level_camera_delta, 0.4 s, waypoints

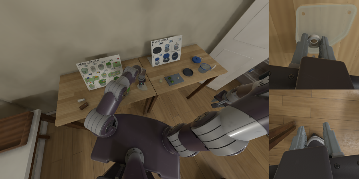R 544 556 225, 29 94 18, 54 -1 -84, 34. L 65 842 550, 0 100 0, 10 0 -99, 25. Base. Camera 871, 0 86 51, 100 0 0

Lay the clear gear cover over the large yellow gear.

R500500500500500500500 L499482501501498500476
